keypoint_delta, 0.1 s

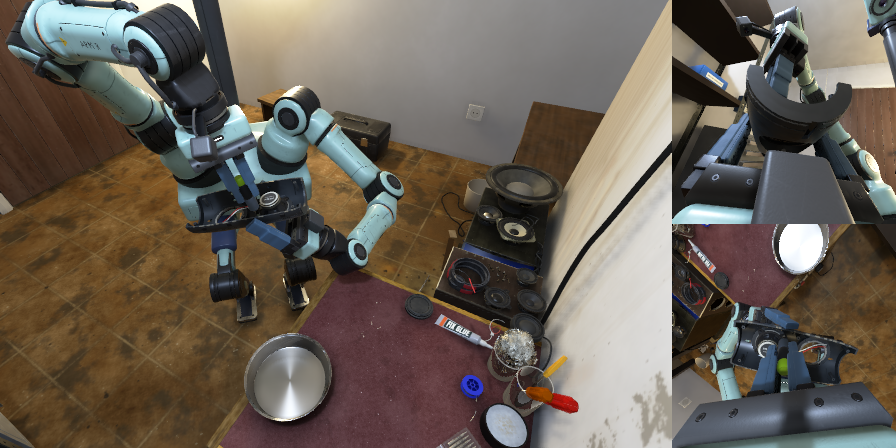R -149 325 438, 20 98 7, -88 21 -42, 15. L -138 383 465, -73 -68 -7, -2 -8 100, 88. Camera 624, 0 67 74, 100 1 0

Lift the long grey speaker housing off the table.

R501503500483504500516497504 L499498499501501492500499511
